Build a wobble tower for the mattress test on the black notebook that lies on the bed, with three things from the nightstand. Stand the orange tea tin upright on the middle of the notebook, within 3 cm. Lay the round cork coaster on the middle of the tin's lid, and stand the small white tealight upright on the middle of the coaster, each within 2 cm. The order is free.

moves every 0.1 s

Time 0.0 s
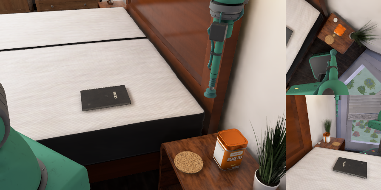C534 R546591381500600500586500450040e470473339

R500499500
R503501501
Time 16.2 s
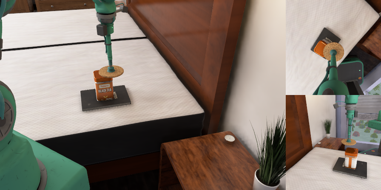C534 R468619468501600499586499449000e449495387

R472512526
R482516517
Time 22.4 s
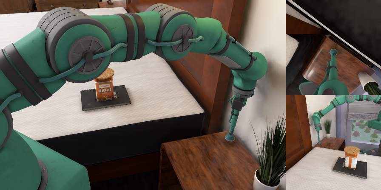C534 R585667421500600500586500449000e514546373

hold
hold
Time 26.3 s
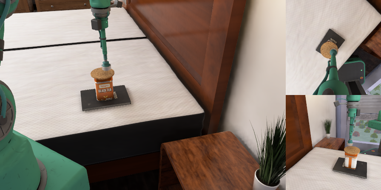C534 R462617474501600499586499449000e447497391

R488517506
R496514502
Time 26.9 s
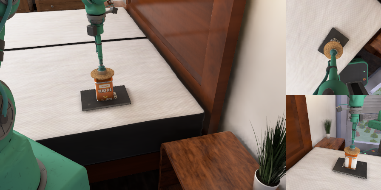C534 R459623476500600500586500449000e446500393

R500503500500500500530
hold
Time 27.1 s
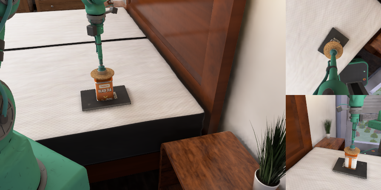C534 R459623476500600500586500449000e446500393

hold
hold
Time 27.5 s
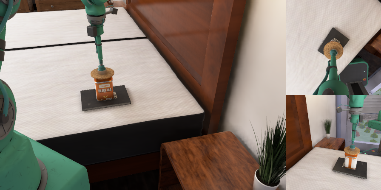C534 R459623476500600500586500449040e446500393

R501499498
R501495498
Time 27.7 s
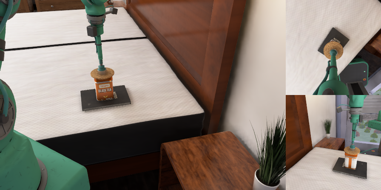C534 R459623476500600500586500449040e446500393

R500487499
R500476499
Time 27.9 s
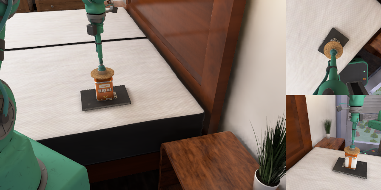C534 R459621476500600500586500449040e445498392

R500466499
R501458499
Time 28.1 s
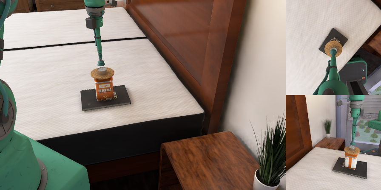C534 R459614476500600500586500449040e445495390

R501455499
R500459500
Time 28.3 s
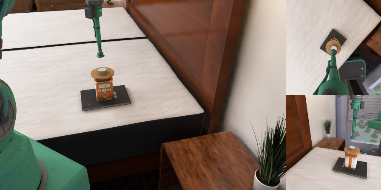C534 R459604476500600501586500449040e445492387

R500468500
R500479499
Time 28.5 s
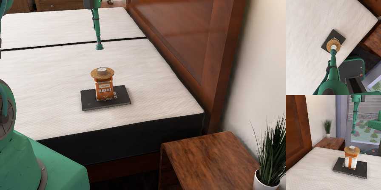C534 R459597476500600500586500449040e444489386

R500487499
R500494499
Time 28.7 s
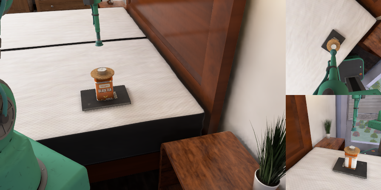C534 R459594476500600500586500449040e444489385

hold
R501499499
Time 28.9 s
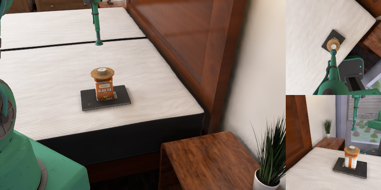C534 R459594476500600500586500449040e444488385

hold
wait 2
R500498499
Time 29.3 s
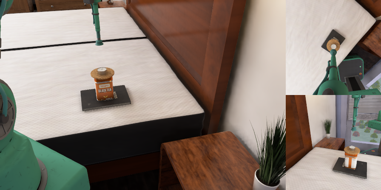C534 R459594476500600500586500449040e444489385

hold
R500498499
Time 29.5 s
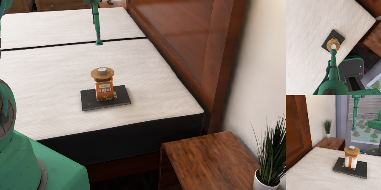C534 R459594476500600500586500449040e444488385

hold
hold
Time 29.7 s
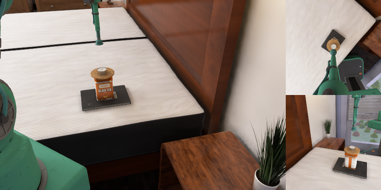C534 R459593476500600500586500449040e444488385

hold
hold
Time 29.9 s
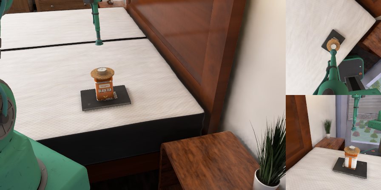C534 R459593476500600500586500449040e444488385

hold
hold
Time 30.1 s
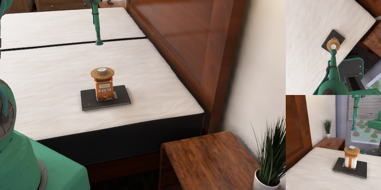C534 R459593476500600500586500449040e444488385

done
